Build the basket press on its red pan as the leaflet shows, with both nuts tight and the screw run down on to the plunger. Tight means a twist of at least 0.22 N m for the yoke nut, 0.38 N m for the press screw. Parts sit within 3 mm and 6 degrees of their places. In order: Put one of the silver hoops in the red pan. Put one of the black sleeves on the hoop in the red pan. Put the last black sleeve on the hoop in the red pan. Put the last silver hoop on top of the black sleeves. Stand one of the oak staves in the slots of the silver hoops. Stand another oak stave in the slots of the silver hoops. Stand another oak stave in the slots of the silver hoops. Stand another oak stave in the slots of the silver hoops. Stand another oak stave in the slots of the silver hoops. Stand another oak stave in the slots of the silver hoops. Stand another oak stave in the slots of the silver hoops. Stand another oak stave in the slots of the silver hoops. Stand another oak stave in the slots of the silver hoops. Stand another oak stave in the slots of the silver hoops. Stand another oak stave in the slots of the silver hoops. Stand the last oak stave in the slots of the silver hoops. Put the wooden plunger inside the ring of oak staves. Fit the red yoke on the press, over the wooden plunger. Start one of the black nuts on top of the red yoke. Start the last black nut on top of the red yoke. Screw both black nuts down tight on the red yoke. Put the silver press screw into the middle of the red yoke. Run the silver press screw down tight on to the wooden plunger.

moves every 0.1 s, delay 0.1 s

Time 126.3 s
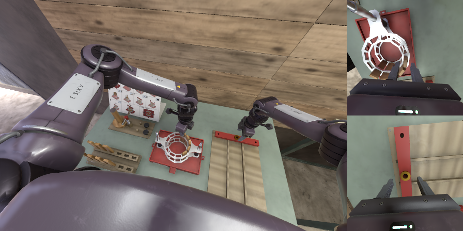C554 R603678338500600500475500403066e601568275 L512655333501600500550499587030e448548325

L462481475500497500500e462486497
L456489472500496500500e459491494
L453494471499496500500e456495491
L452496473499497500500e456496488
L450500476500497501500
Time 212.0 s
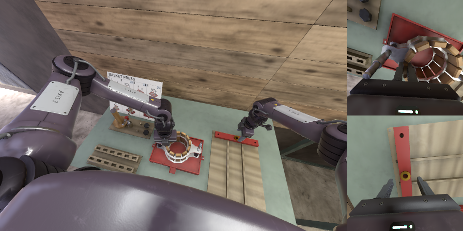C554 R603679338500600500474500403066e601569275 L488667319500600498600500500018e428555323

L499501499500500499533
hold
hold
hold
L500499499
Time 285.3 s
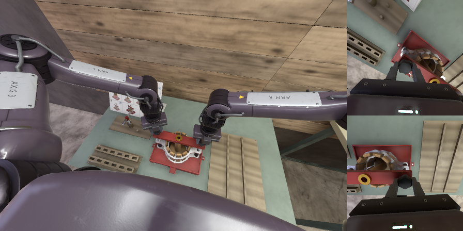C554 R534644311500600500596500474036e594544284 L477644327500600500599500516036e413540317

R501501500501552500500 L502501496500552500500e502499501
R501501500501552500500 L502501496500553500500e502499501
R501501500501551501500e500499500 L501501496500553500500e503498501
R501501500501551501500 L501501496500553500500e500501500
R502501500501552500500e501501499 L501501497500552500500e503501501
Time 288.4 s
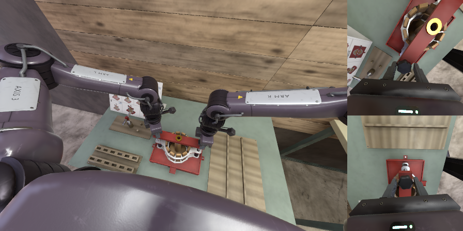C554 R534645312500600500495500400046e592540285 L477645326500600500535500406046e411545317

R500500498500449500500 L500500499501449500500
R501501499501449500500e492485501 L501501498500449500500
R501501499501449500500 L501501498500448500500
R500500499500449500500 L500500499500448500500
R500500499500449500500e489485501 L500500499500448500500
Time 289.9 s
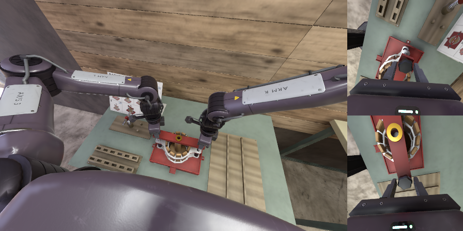C554 R534645312500600501526499597046e584527286 L477645326500600500482500598046e409550316

R501501499500449500500e501502500 L501501499500448500500e502498501
R501501499500449500500e502502500 L500500499500448500500e502493501
R501500499501452500500 L501500499500452500500
R500500499501470500500 L501501498500470500500
hold
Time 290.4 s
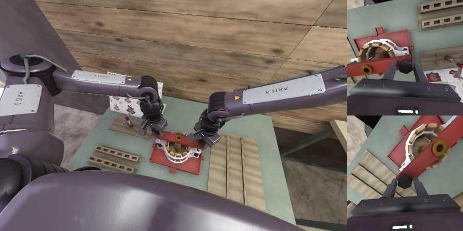C554 R534645312499600500436499577046e584526286 L477645326500600500409500541046e409551316

hold
R501501498500500500500 L500500499
hold
R501501499500500500460 L500500499500500500460
R501501499500502500460 L500501499500501500460
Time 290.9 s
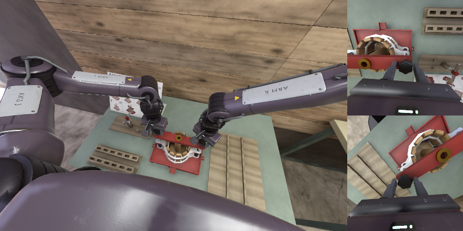C554 R534645312500600501429499571046e583525286 L477645326500600500406500533046e409551316

R500501499500503500460 L501501499501503500460
R500501499500503500500 L501501498501504500500
R500500499500507500460 L502500498500507500463
R500500499500524500500 L502500498500524500500e503494502
R500501499500542500500 L502500498500542500500
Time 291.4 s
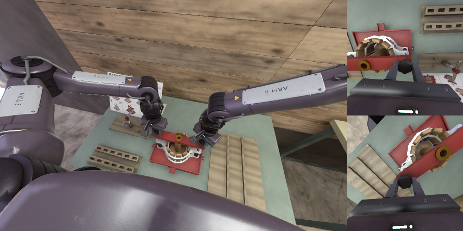C554 R534645312500600500434500575036e584526286 L477645327500600501408499539036e409551316

R500501499500550500500 L502500498500551500500
R500501499500551501500 L502500498500553500500e505493502
R500501499500551501500 L502500498500553500500
R500501500500552500500 L502500498500553500500e505492502
R500501500500552500500 L502500498500553500500
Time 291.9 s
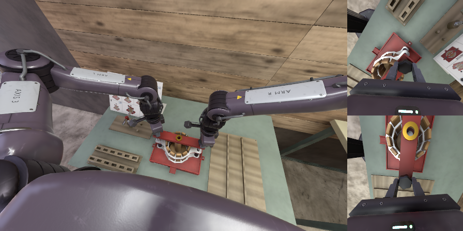C554 R534644312500600500517500599036e589533285 L477645327500600501473499596036e410547316

R500501500500552501500 L502500497500552500500
R500501500500551501500 L502500497500552500500e506491502
R500501500500551501500 L502500497500553501500
R500501500501552501500e506510498 L502500497500553501500
R500501501501552501500 L502500497500553500500
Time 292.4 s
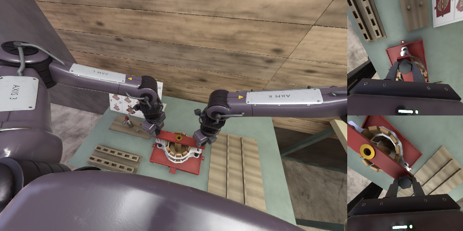C554 R534645311500600500591500541036e593541284 L477645327500600500565500576036e412543317

R500501501500552501500 L502500497500553500500e507490502
R501501501500552501500 L502500497500553500500
R501501501501552501500 L502500497500553500500
R501501501501551500500 L502500497500553501500e502499501
R501501501501551500500e502505500 L502500497500553501500
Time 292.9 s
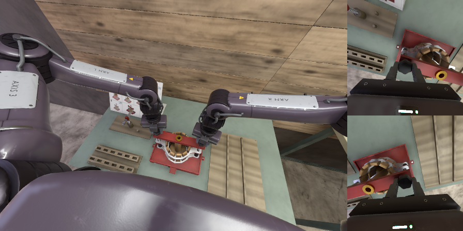C554 R534645311500600500585500447036e596548283 L477645327500600500599500487036e414539317

R501501500501552501500e500497500 L501500497500553500500e505496501
R502501500501552500500 L501500497500553500500e500501500
R502501500501552500500e501500500 L501500497501553501500
R502501500501552500500e500497501 L501500497501552501500e503497501
R502501500501551500500 L501500497501553501500e501503501
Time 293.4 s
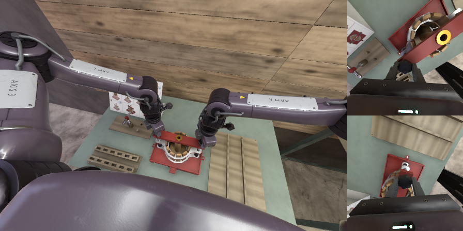C554 R534645311500600500503500400036e596550283 L477645327500600500544500410036e414538317

R502501500501551500500e500498500 L501500497501553500500e500504500
R502501499501552500500e500497500 L501500497501553500500
R502501499500552500500e502501500 L501500498501553500500e503500501
R502501499500551500500e500499501 L501500498501553500500
R501501499501551500500 L501500498501552500500
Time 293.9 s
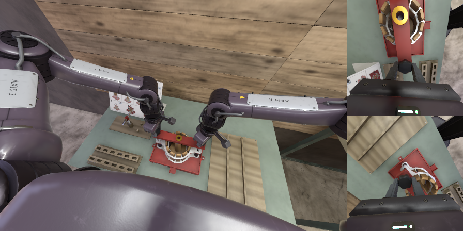C554 R534645312500600500419500441036e596550283 L477645326500600500449500414036e414539317

R501501499500548500500e501505499 L501500498501548500500e503495500
R501501499500530500500 L501500498501531500500
hold
hold
hold
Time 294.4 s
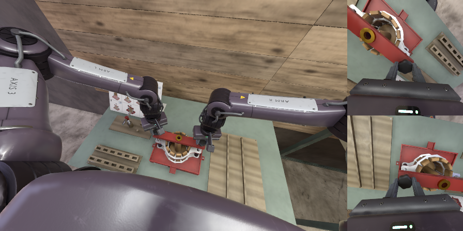C554 R534645312500600500400500503036e596551283 L477645327500600500407500464036e415537317

R501501499500499500510 L502500498501499500510
R501501499500498500500 L502500498501497500500
R501501499501497500500 L502500498500496500500
R501501499501493500500 L501501498500493500500
R500500498500476500500 L500501499501476500500
R500500498500458500500 L500501499501458500500
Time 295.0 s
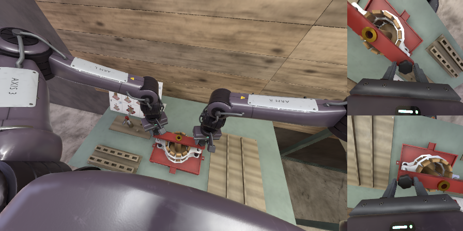C554 R534645312500600501400500497046e596550283 L477645326500600500409500458046e415537318

R500501499500450500500e494487503 L499500499500450499500
R500501499500449500500 L500500499500448499500
R500500499500449500500 L500500499500448500500
R500500498500448499500 L500501499500448500500e499505500
R500500499501448500500e492484503 L500501499500448500500
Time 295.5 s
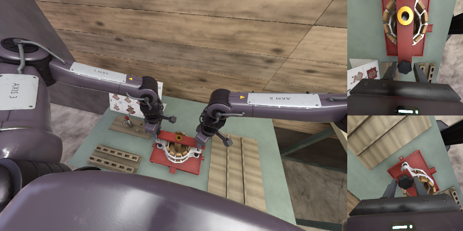C554 R534645312499600500440500420046e595545284 L477645326500600500477500403046e412542317

R501501499501449500500 L501500499500448500500
R501501499500449500500 L501500499500448500500
R500501498500449500500 L500501499500448500500
R500500499500449500500e492485502 L500501499500448500500
R500500498500448500500 L500501498500448500500
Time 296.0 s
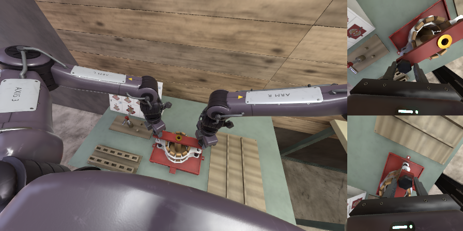C554 R534645312500600500533500406046e592538285 L477645327500600500568500427046e411546317

R500500499501449500500 L500500498501448500500
R501501499501449500500e491486501 L500501498501448500500e500504500
R501501499500449500500 L501501499500449500500
R500500499500449500500 L501500499500448500500
R500500499501449500500 L500500499500448500500
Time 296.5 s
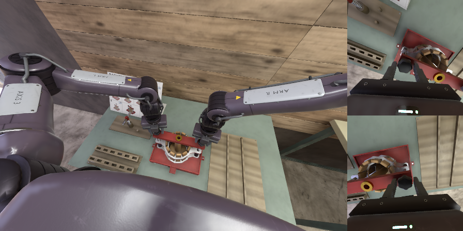C554 R534645312500600500597500475046e587530286 L477645326500600501599500517046e409550316

R501501499501449500500e494493500 L500501499500448500500e501499501
R501501498500449500500e497497500 L501501499500448500500e503494502
R500501498500448500500e501500500 L501500499500448500500
R501501499500449500500e500499500 L501500498500449500500
R501501499500449500500e500500500 L501501499500448500500e501499501
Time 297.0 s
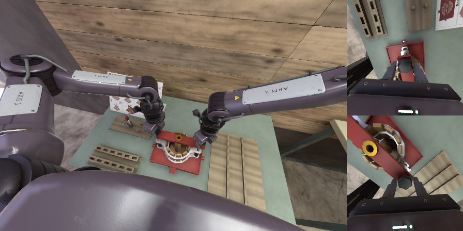C554 R534645312500600500575500566046e584527286 L477645327500600500540500592046e409551316

R500500499501448500500e498498500 L500501499500448500500e502495501
R500500499501448500500e500499500 L500500499500448500500
R500501498500449500500e501502500 L500500498500448500500
R501501498500449500500e500501500 L500501498500448500500e501499501
R501500499500449500500 L501501499500448500500e502494502
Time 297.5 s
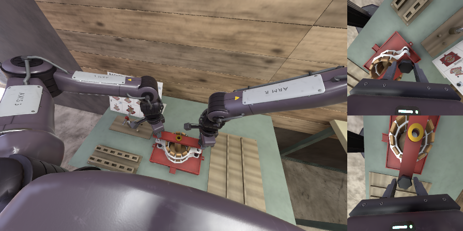C554 R534645312499600500487500599046e584527286 L477645326500600500445500583046e409551316

R500500499500452500500 L501500499501452500500
R500501499501470499500 L500500498500470500500
hold
R501501499500499500500
R501501499
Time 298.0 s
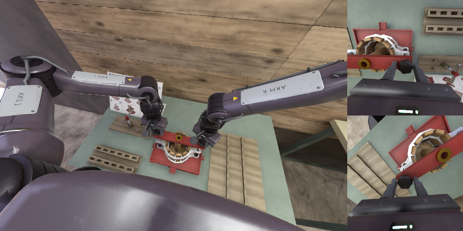C554 R534645312500600501429500571046e581523286 L477645326500600500405500532046e409551316

R501501499500501500460 L501501499500500500460
R500500499500502500460 L501501499501501500460
R500500498500503500460 L500500499501503500460
R500500498500503500500 L500500499500504500500
R501501499500506500500 L501500499500507500461
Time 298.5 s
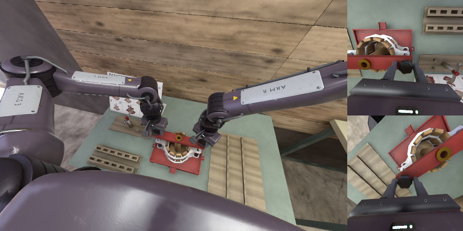C554 R534645312500600500431500572046e581524286 L477645326500600501406500534039e409551316

R500501500500524501463 L502500498500524500500
R500501499500542501500 L502500498500542500500e504493502
R500501500501550501500 L502501498500551500500
R500501500501551501500 L502501498500553500500
R500501500500551501500 L502501498500553500500e504492502
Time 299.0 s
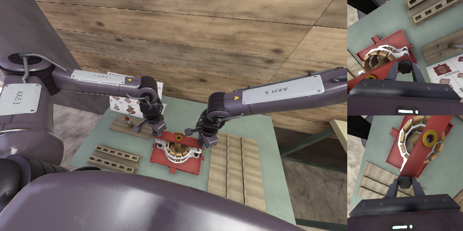C554 R534645312500600500478500598036e585528286 L477645327500600501437500578035e409549316

R500501500501551501500 L502501498500552501500
R500501500501552500500 L503501498500553501500
R500501500501551500500 L503501497500553500500e505491502
R500501500501551501500e507512498 L503501497500553500500
R500501500501551500500 L503501497500553500500
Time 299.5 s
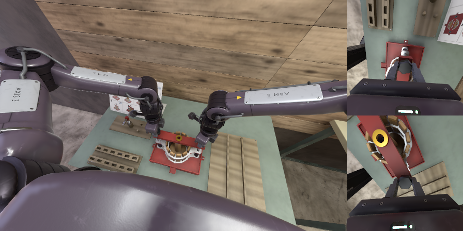C554 R534645312500600500569500573036e591536285 L477645327500600500531499595035e411545317

R501501500501551500500 L503501497500553500500
R501501500501551500500 L502501497500552500500
R501501500501552500500 L502501497500553501500
R501501500501552500500e503510499 L502501496500553501500e509489503
R501501500501551500500 L502501496500553500500
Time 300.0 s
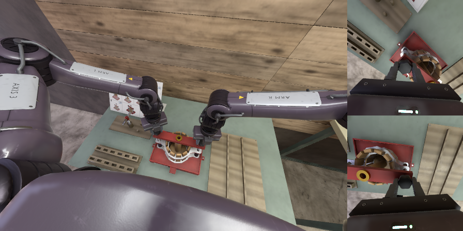C554 R534645311500600500599500484036e594544284 L477645327500600500596500527035e413541317

R501501500501551500500 L502501496500553501500e504498502
R501501500500551500500 L502501496500552501500e503501502
R501501500500551500500 L501501496500552500500
R501501500500552500500e500501500 L501501497501553500500e501501500
R501501500500552500500e499498502 L501501497501553501500
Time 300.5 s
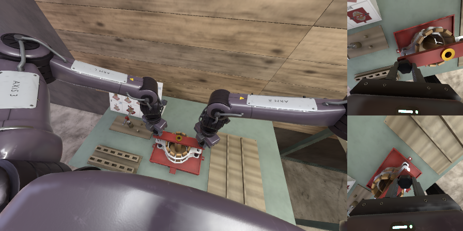C554 R534646311500600500543500410036e596550283 L477646327501600500576500435035e414539317

R501501500500551500500e500501501 L501501497501553501500
R501501500500551500500e499498501 L501501497501553500500e499503500
R501501500500551500500 L501501497501552500500
R501501500500551500500e500499501 L501501497501552500500
R501501499500551500500e500496501 L501501498501553500500e502502501
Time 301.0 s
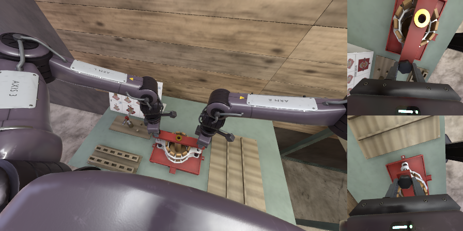C554 R534645312500600500449500414036e596550283 L477645327500600500487500401035e414539317

R501501499500551500500 L501501498501553500500
R501501499500552500500e503507498 L501501498501553500500
R501501499500548500500 L501501498501549500500
R501501499500530500500 L501501498501530500500
L501501498501510500500
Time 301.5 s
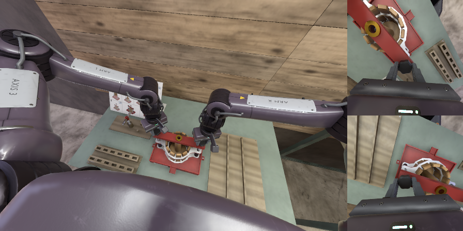C554 R534645312500600500400500492036e597552283 L477645327500600500411500455035e415538318

hold
hold
R501501499500498500510 L501500498501499500511
R501501499500497500500 L501500498501497500500
R501501499500497500500 L501500498500496500500
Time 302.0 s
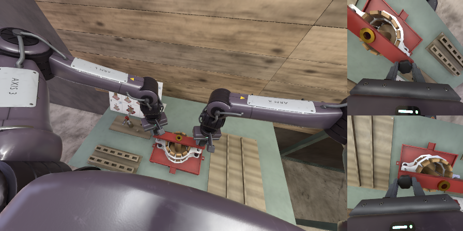C554 R534645312500600500400500500036e597553283 L477645327500600500407500463035e415537318

R501501499500493500500 L501501499500493500500
R501501499500476500500 L501501500501477500500
R500501499500458500500e497488502 L500501499501460500500
R499501499500450500500 L500500498500452500500
R499500499500449500500 L500500499500451499500
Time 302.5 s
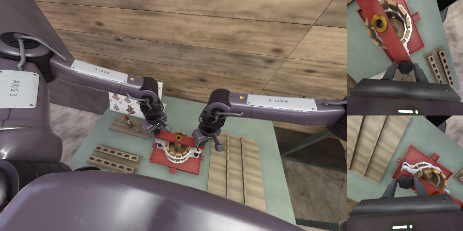C554 R534645312500600500410500456046e596550283 L477645326500600500432500427046e414539317

R500500498500449500500 L500500499501451500500
R501501498501449500500e497486502 L500501499500451500500e500505500
R501501499501449500500 L500501499500451500500
R500500499500449500500 L501501499500451500500
R500500499500449500500e494487502 L500501499500451500500
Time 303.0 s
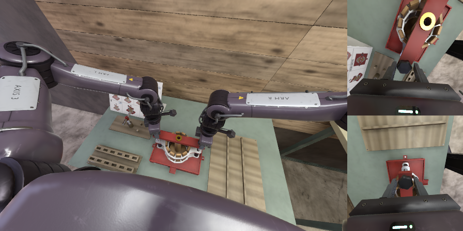C554 R534646312500600501486501401046e594544284 L477645326500600500519500402046e412544317

R501500499500449500500 L500500499500451500500
R500501498500449500500 L500500498501451500500
R500501498500449500500e492486502 L500501498501451500500e499505500
R501501499501449500500 L501501499500451500500
R500500499501449500500 L501500499500451500500
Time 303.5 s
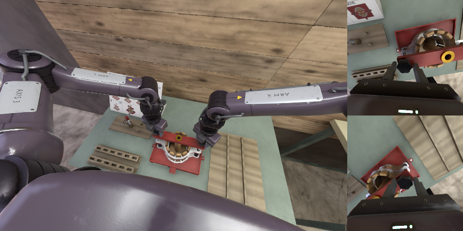C554 R534645312500600500574500433046e591537285 L477645326500600501590500457046e410547317

R500500499500450500500e490485502 L500500499500451500500
R500500499500449500500 L500501498500451499500
R500501499501449500500 L500501499500451500500
R500501498500449500500 L500501499500451500500e502502501
R501501499500449500500e493490500 L501500499500451500500e502496501
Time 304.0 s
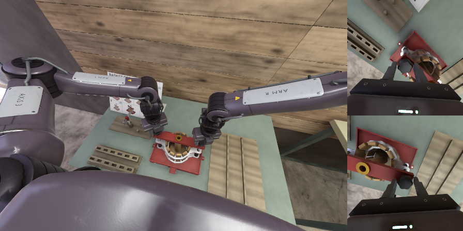C554 R534646312500600500597500523046e586530286 L477646326500600500588500547046e409552316

R501501499500449500500e497494500 L501500499500451500500e503495501
R501500499500449500500e501501500 L501500498500451500500
R501501499501449500500 L501501498500451500500
R500501499501449500500e500501500 L500501499500451500500e501502500
R500500498500449500500 L500500499500451500500e503494502
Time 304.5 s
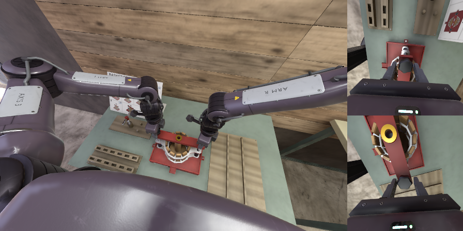C554 R534645312500600501535500594046e584527286 L477645326500600500515500599046e409552316

R501501498500449500500e500501500 L501500499500451500500
R501501499501449500500e501502500 L500501499500451500500
R501501499500449500500e502502500 L500501499500451500500e500502500
R500500499500453499500 L501500499500454500500e503495502
R500501499500471500500 L501500499500471500500
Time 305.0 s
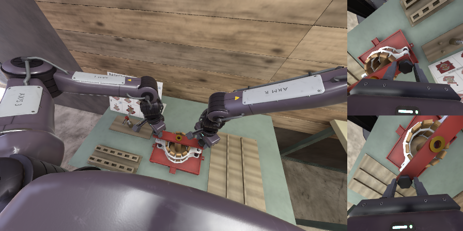C554 R534645312500600500443500582046e584527286 L477645327500600500430500571046e409551316

R500500499500490500500
L500501498
hold
R501501498
hold
R501501499500500500492 L500500499500501500492
R500501499500502500500 L500500499500502500500
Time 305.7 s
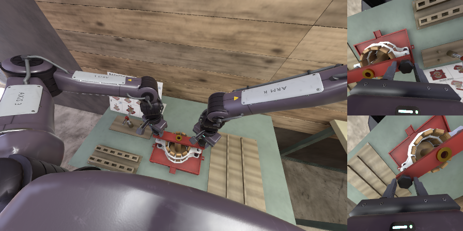C554 R534645312500600500430500572046e583526286 L477646326500600500419500558046e409551316

R500501499500503500500 L500501499501503500500
R500501499501503500500 L501501499501503500500
R501500499501515500492 L501501498500513500492
R501500498500534501500 L501500498500531500500e505493502
R500500499500547501492 L502500497500544500500
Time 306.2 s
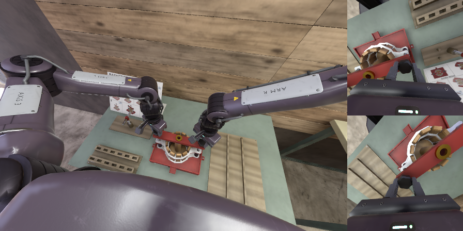C554 R534646312500600500439500579036e584527286 L477646327500600501426499567036e409550316

R500500499500550501500 L502500497500548500500
R500500499500551501500 L502500497500549500492
R500500500500552500500 L502500497500549501500e506492503
R500500500500551500500 L502500497500549501500
R500500500500551501500 L502500497500549501500e507491503
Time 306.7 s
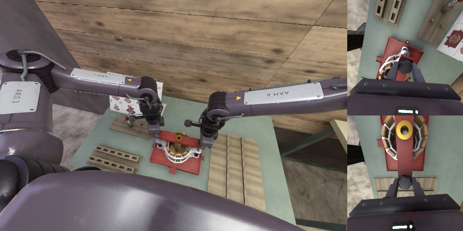C554 R534646311500600500528500596036e590535285 L477646327500600501503499600036e410547316

R500500500500551501500 L502500497500549501500
R500500500500551501500 L502500497500549501500
R500500500501551501500 L502500497500549500500e507491502
R500500501501552501500 L502500497500549500500
R500500501500552501500e505510498 L502500497500549501500
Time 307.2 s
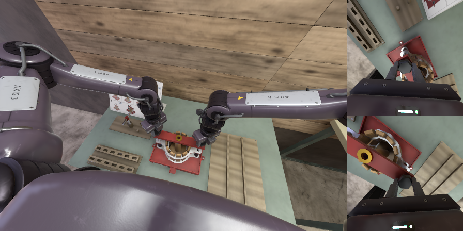C554 R534646311500600500595500532036e594543284 L477646327500600501581499558036e412543317

R501500501501551501500 L502500497500548501500
R501500501501551500500 L502500497500548501500
R501500501501551500500 L502500497500549501500
R501500501501551500500e502509498 L502500497500549501500e502499501
R501500500501551500500e501499499 L502500497500549501500
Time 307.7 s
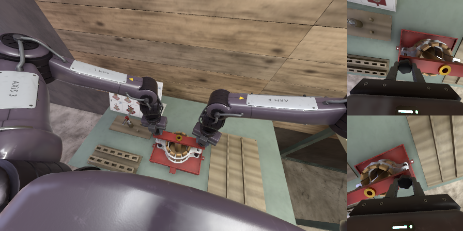C554 R534646311500600500580500439036e596549283 L477646327501600501596500471036e414539317

R501500500501552500500e500497500 L501500497500549501500e505498502
R502500500501552500500 L501500497500548501500e501502501
R502500500501551500500e500498501 L501500497501548501500
R502500500501551500500e499497501 L501500497501549501500
R502500500501551500500e500498500 L501501497501549501500e501502501
